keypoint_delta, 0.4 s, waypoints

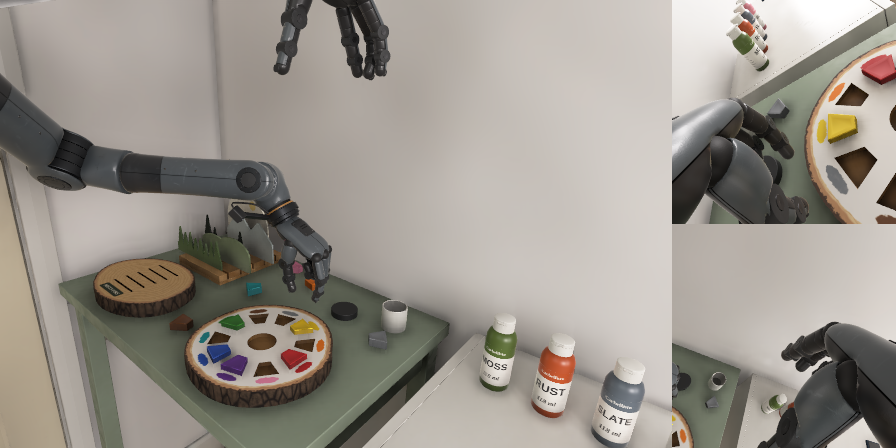R -13 -14 565, 0 100 0, 83 0 55, 96, tips 17 -13 122, 29 106 123, 6 107 125, -18 107 121. L -47 386 731, -1 100 -1, -90 0 44, 24, tips 17 -18 123, 26 -75 125, 6 -44 75, -13 -40 66. Camera 453, 1 33 95, 100 -3 0

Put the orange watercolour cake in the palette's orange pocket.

R500500500t500500500 L505515643496500503504500500t500500500i499500500m500500500r500500500
